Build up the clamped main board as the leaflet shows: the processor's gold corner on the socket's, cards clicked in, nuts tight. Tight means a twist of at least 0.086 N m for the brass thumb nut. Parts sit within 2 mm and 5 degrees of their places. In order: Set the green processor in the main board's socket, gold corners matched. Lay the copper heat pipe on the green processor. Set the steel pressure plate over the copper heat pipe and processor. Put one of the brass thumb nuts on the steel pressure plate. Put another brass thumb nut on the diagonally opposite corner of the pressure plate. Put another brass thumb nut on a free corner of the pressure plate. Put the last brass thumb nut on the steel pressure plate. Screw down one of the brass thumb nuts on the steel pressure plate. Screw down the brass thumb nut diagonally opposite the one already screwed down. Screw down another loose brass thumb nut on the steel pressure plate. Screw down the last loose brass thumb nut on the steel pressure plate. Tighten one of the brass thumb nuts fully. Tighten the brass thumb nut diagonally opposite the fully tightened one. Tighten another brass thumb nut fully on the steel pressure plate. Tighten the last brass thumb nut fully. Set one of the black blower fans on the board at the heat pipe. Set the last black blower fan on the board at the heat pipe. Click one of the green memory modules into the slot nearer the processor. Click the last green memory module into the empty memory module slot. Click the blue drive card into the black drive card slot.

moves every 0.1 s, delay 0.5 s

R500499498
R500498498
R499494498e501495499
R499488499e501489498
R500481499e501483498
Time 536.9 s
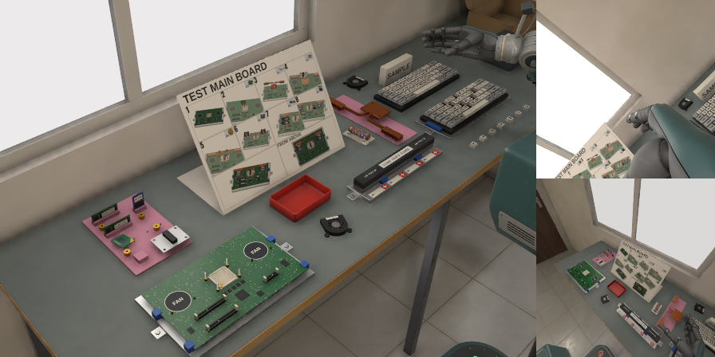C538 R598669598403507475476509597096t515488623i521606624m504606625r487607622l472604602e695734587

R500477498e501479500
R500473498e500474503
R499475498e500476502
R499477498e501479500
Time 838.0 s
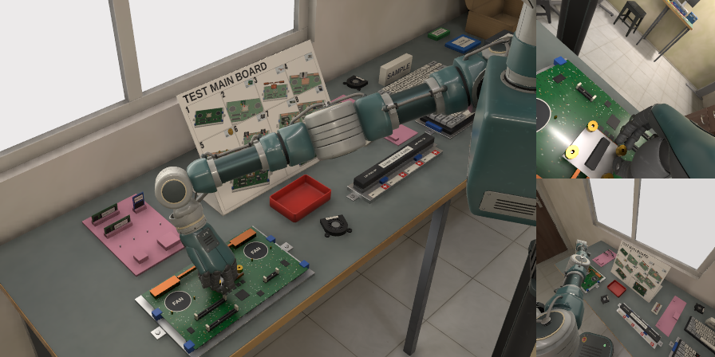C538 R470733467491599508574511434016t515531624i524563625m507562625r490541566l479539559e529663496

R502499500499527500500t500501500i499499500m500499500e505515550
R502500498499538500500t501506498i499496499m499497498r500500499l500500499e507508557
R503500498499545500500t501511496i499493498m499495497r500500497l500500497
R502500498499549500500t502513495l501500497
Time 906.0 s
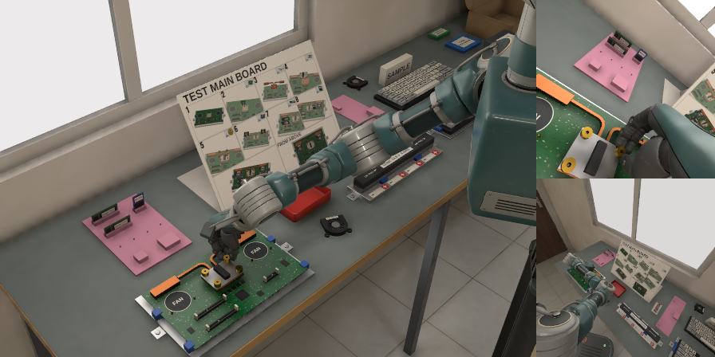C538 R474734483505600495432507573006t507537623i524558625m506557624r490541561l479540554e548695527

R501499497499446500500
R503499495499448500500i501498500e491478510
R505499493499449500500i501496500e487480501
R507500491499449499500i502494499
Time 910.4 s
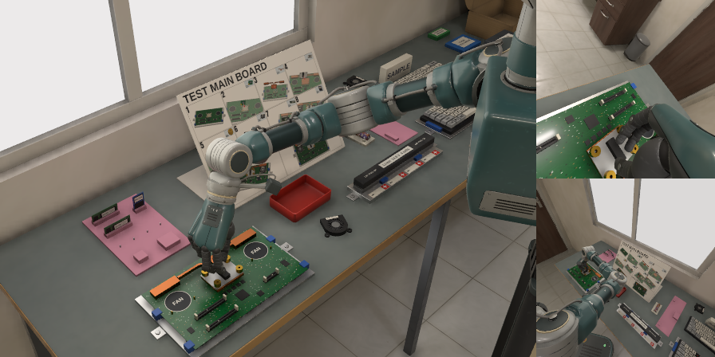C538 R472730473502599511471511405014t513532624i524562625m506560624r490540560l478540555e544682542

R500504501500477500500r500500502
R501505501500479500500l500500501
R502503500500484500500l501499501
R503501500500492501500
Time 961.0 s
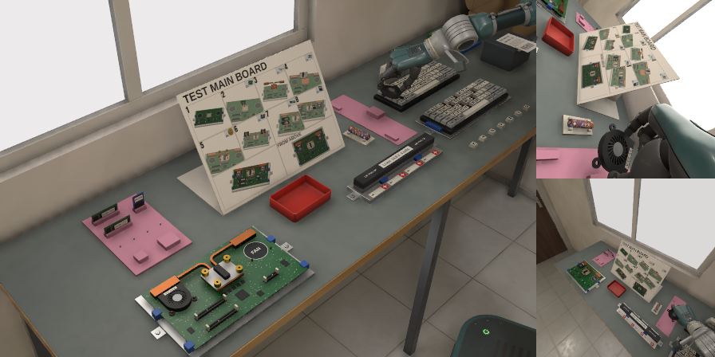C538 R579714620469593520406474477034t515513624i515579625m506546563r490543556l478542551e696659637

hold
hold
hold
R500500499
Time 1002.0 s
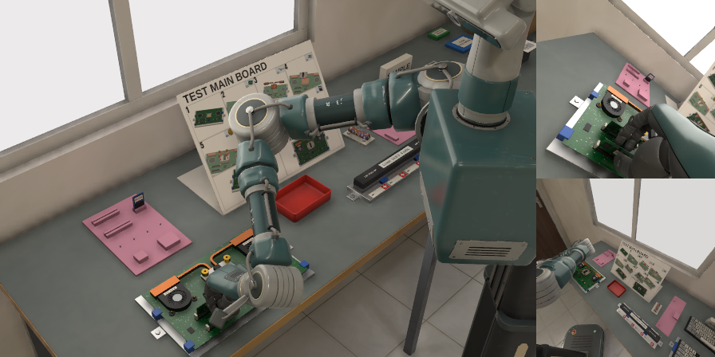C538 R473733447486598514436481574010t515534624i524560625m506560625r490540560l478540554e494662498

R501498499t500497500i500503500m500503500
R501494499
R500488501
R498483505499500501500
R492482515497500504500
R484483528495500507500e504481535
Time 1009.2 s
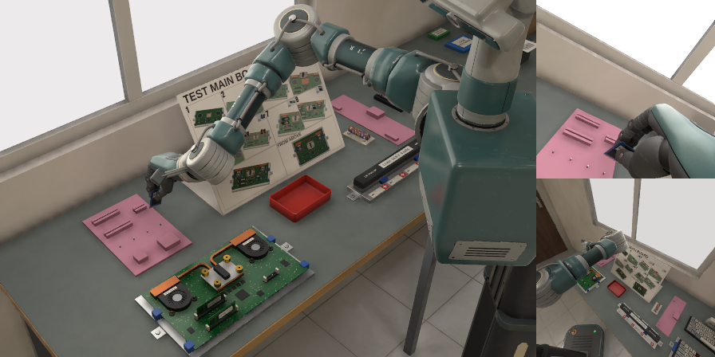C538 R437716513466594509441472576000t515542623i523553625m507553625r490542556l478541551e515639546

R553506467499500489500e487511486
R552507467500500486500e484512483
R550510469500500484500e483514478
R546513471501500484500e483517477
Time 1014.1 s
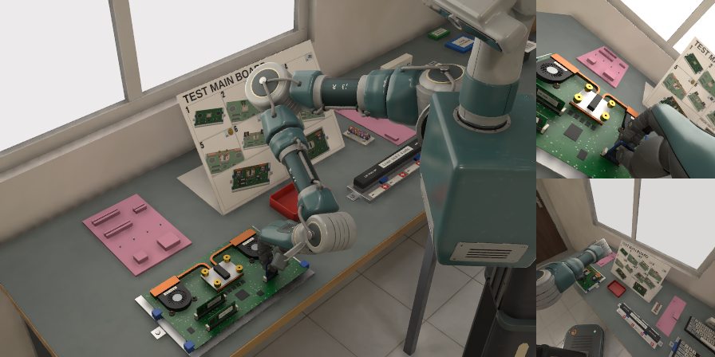C538 R497732475487598512433482572000t515543623i523553625m506554625r490543556l478542551e501659523

Rt500499500i500499500m500499500
Ri500501500m500501500
Rt500499500i500502500m501502500
Rt500500499i500502500m500502500
Rt500499500i500503500m500503500
Rt500495500i500505500m500504500r500499504l500500502
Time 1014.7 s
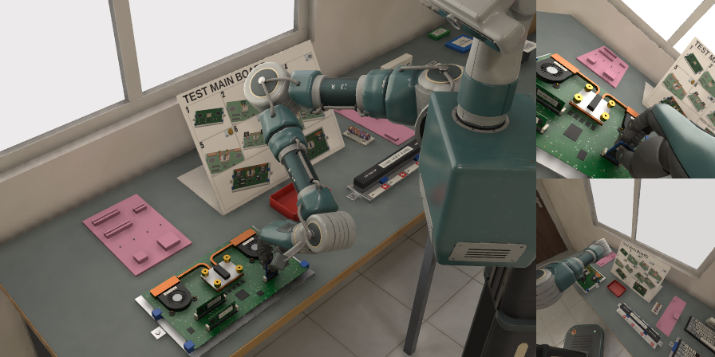C538 R497731475487598512433482572000t515542623i524554625m505554625r490543556l478542551e501659523

Rt500494501m500504500l500499503
Rr500498507l501497504
Rl501498505
R501498499r500500504l500500503
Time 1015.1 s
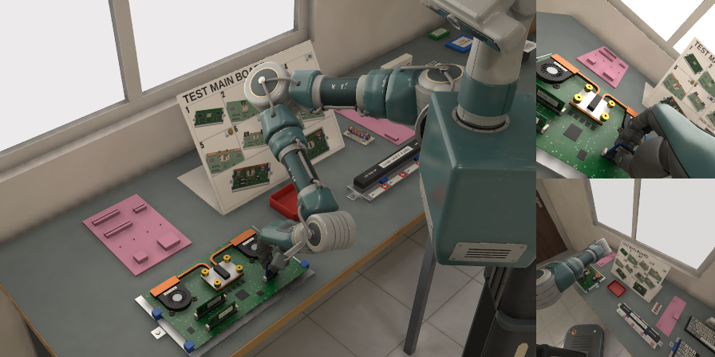C538 R497731475487598512433482572002t515539623i524556625m506556626r490543556l478542551e501659523

R501494499m501500500r500500502l500500503
R500487498r500500502
R500478496e495481495
R501471492r500500502l501500501e489468488
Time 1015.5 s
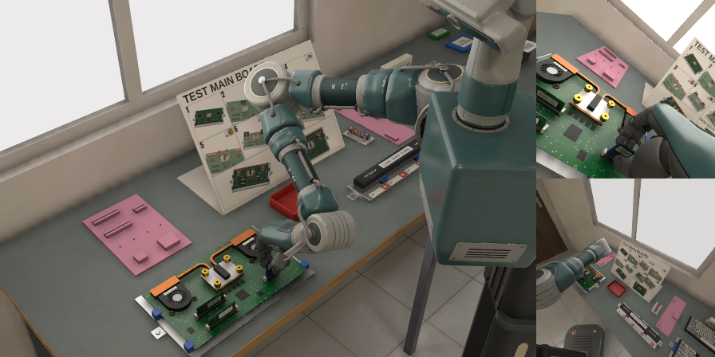C538 R497731475487598512433482572012t515534624i524560625m506560626r490541561l479539555e501659523

R502467489e488464486
R502469489501500500500e491470487
R501476492e494475491
R501486495e497485496
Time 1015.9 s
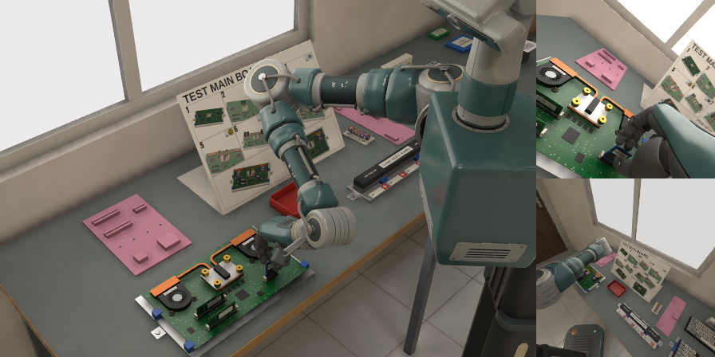C538 R497728474487598512433483573012t515533624i524561625m507561626r490541565l478539558e501657524

R501494498e499493500
hold
hold
hold
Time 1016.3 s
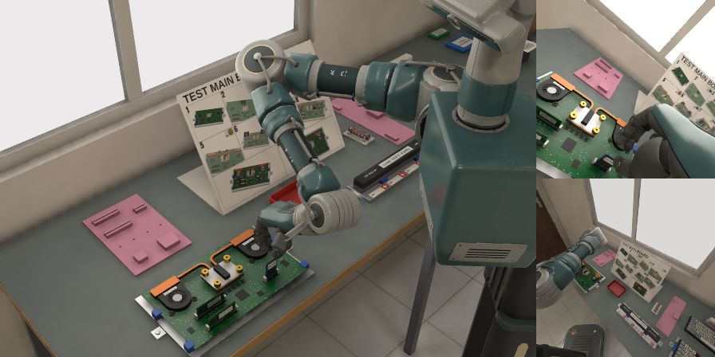C538 R497715471487598513434482572012t515533624i524561625m507561626r490541566l479539559e496645518

R500498499t500494500i500505500m500505500e500495501
R499495501t500489500i500511500m500511500e500486501
R497490503t500484500i500515500m500516500e502479501
R497486504t500483500i500517500m500517500e503476505
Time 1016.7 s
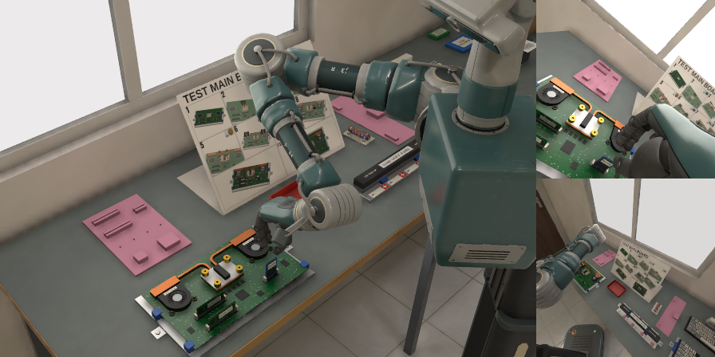C538 R497712470487598513434482573012t515533624i524561625m507561626r490541566l479539559e495641517

R497484504t500486500i500514500m500513500e504473506
R496483505i500508500e506472504
R496485505e507476508
R496485504
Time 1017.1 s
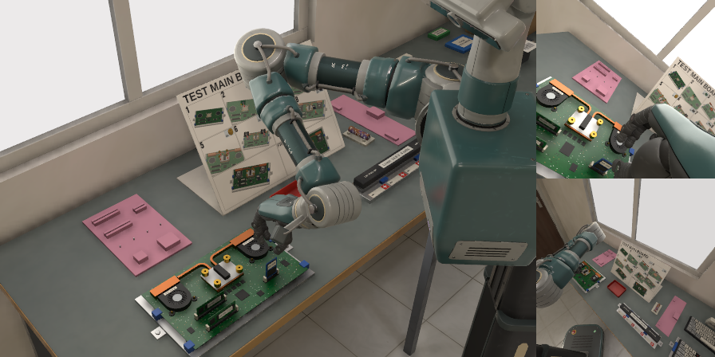C538 R497711471487598513434482573027t515526624i524568625m507568626r490541566l479539559e495638517

R497488503
R498491502
hold
hold
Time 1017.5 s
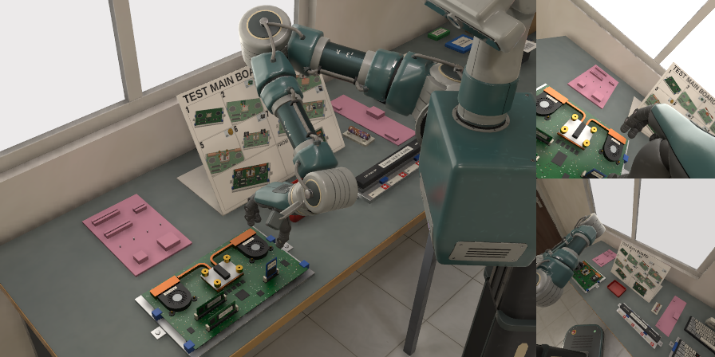C538 R495704473487598513434482573058t515510624i524584626m507583626r490541566l479539559e497627518

hold
hold
hold
hold
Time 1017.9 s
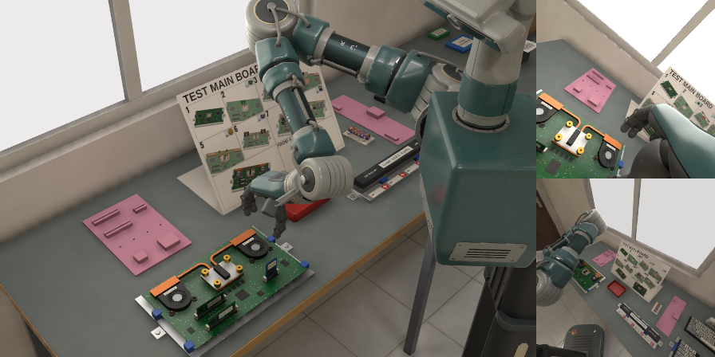C538 R493700475487598513434482573059t515509624i524584626m507584626r490541566l479539559e499622521

hold
hold
hold
hold
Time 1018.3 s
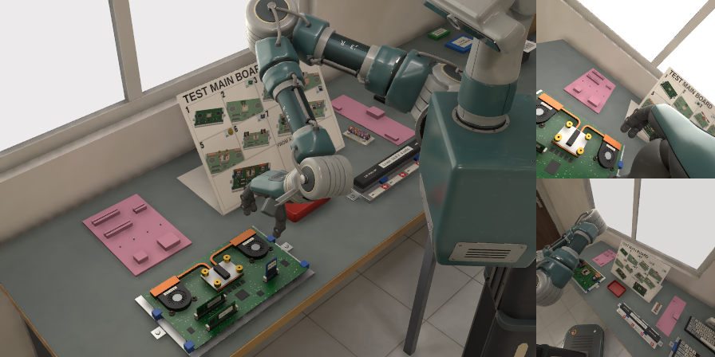C538 R493700475487598513434482573059t515509624i524584626m507584626r490541566l479539559e499622521

hold
hold
hold
hold
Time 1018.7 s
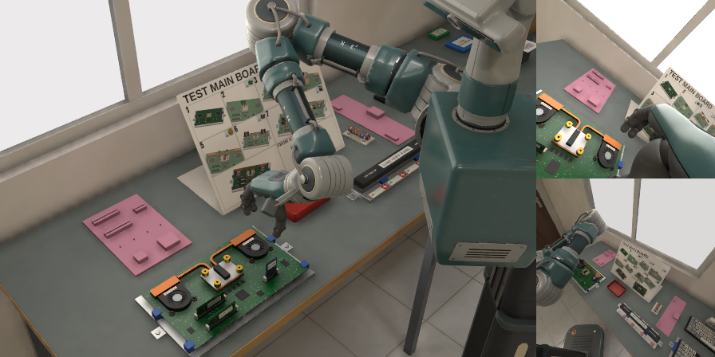C538 R493700475487598513434482573059t515509624i524584626m507584626r490541566l479539559e499622521

done
